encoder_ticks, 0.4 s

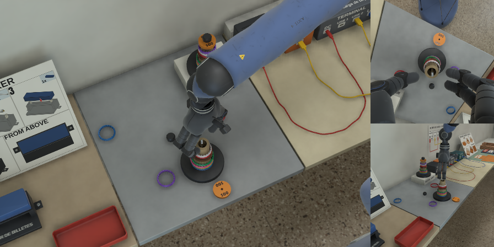R joints 125 16 -112 115 -65 24 90, 631 44 161, 1 1 -100, -15 99 1, 56, tips 0 -40 165, 15 38 166, -15 39 166. Torso joints 600. Base. Camera 46 493 1584, 40 -27 -88, -61 -79 -3
3467,2235,774,3361,1308,2325,3068,56,0,-40,165,15,38,166,-15,39,166,600,0,0,2048

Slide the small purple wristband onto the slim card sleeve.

3458,2167,770,3298,1326,2342,2957,56,0,-40,165,15,38,166,-15,38,165,600,0,0,2048
